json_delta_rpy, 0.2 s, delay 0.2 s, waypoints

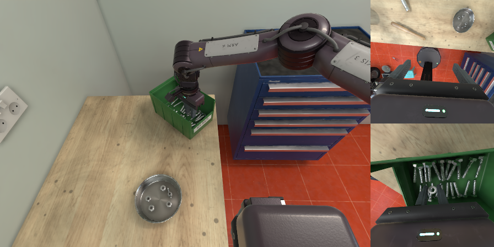R 514 -581 956, -1 0 -100, 73 -69 -1, 23. L 443 -38 1327, 0 0 -100, 0 -100 0, 110. Camera 489 -67 1543, 6 -61 -79, -100 -3 -5

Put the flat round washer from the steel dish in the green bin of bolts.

{"right": {"position": {"x": 0.4, "y": 0.1, "z": -17.6}, "rotation": {"roll": 0.2, "pitch": -0.3, "yaw": -0.7}, "grip": 0.00}, "left": {"position": {"x": -0.8, "y": 0.5, "z": 0.2}, "rotation": {"roll": -0.1, "pitch": 0.0, "yaw": 0.0}}}
